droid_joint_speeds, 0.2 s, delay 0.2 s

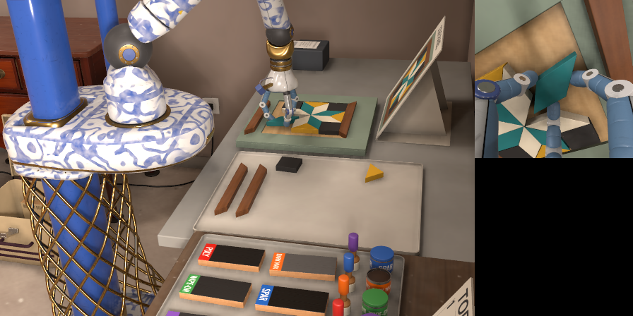R joints -26 49 29 110 -42 34 -38, 345 327 836, 0 -2 -100, -54 84 -2, 42, tips 0 -30 147, 25 14 146, -24 14 147. Torso joints 586. Base. Camera 718 -1303 1594, -27 84 -46, 96 27 -7

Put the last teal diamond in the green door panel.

[0.00, 0.00, 0.00, 0.00, 0.00, 0.00, 0.00, 0.67, 0.000, -0.029, 0.004, 0.018, 0.015, 0.002, -0.020, 0.015, 0.002, 0.000, 0.000, 0.000, 0.00]
